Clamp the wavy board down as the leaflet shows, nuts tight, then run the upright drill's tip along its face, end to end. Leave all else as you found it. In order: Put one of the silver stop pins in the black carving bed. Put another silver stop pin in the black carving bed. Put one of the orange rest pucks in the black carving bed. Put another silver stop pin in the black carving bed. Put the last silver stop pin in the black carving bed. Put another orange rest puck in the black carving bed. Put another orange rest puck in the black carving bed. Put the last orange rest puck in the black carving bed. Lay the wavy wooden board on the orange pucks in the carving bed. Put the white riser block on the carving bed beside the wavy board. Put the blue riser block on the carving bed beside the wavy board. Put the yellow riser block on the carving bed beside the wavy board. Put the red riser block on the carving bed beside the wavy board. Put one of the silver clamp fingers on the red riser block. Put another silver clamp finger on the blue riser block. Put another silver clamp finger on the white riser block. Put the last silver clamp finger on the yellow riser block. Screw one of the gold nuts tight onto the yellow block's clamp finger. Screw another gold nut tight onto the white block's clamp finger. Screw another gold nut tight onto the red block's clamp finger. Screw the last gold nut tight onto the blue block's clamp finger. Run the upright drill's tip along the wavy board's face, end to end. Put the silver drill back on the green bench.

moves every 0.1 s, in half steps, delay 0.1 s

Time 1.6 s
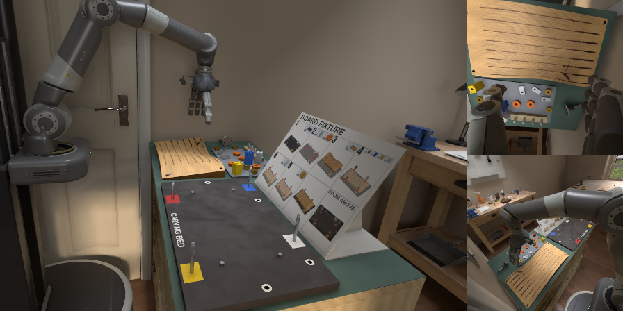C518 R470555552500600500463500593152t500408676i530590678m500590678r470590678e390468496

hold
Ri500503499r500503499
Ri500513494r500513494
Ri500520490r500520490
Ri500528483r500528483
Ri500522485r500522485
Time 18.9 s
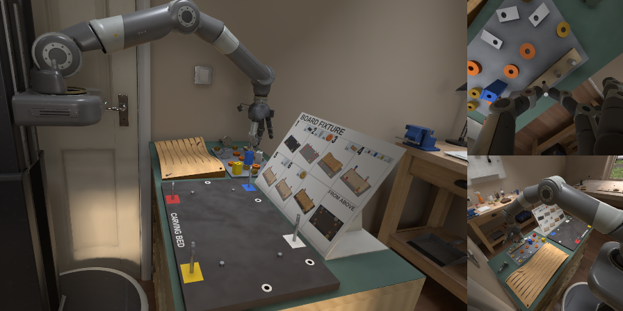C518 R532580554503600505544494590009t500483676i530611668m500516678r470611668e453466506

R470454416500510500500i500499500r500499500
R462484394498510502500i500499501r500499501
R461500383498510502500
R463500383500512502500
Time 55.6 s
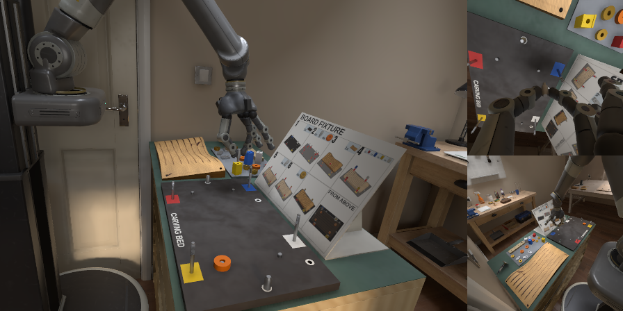C518 R509561454514598489584494553010t500482676i530605671m500515678r470605671e428424471

R538500380498532500500
R541500381500532500500
R545500382500530500500
R552500385500530498500
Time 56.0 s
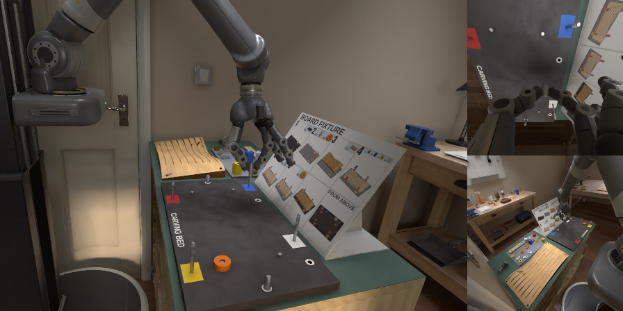C518 R518561428510598486595495531010t500482676i530605671m500515678r470605671e436430462

R556500386498530498500
R559498390498530498500
R564500393500530498500
R562500397500528498500
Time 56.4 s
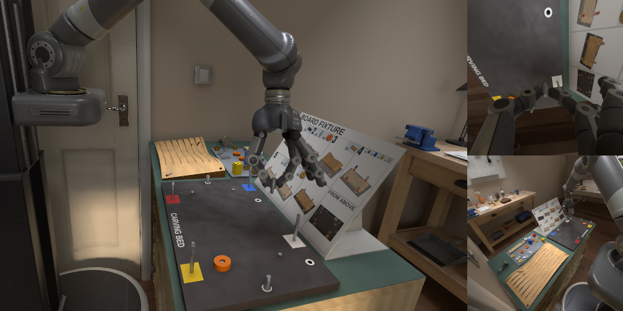C518 R529561406507598483599495511010t500482676i530605671m500515678r470605671e447442453

R560500404500526498500
R552508418500524498500
R547522429498522498500
R540534439498520498500
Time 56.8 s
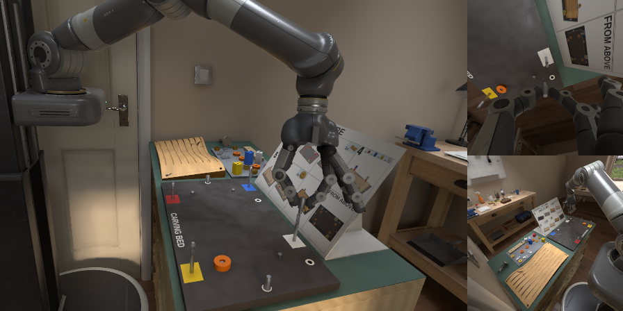C518 R543563383502598483599496488010t500482676i530605671m500515678r470605671e458462441

R529554455
R519572472
R510576488
R505564497
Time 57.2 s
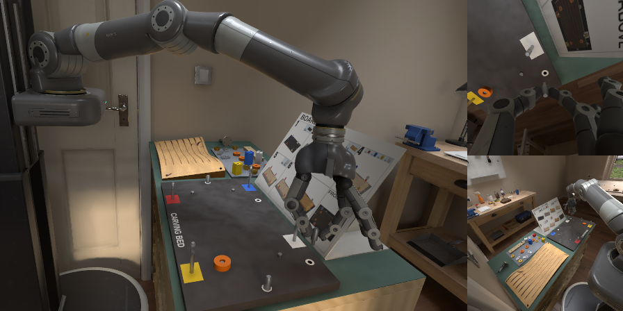C518 R548576374501598482598496481010t500482676i530605671m500515678r470605671e463483433

R502534500
R500508500
R498498502500500498500
hold
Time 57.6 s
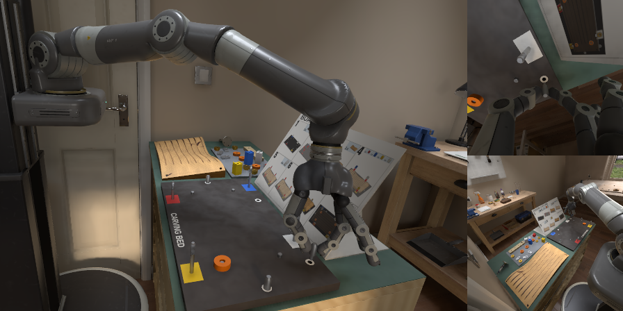C518 R549582374502598482598495481010t500482676i530605671m500515678r470605671e464488432

hold
hold
R500498500
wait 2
R500500500
R500506502
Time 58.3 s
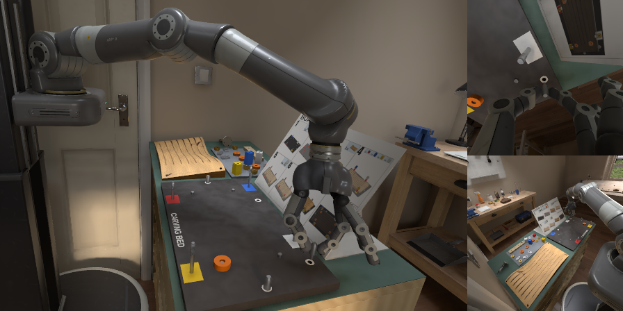C518 R549582374502598482598494481010t500482676i530605671m500515678r470605671e464487432

R501512506
R501512506
R498508502
R498508500
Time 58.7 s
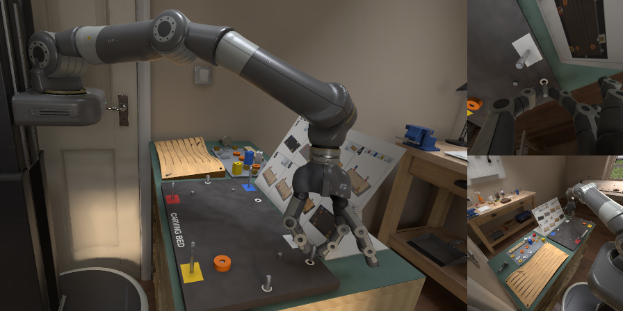C518 R549584375502598482598495481010t500482676i530605671m500515678r470605671e464488432

R500510500
R500512500
R500512500
R500512500
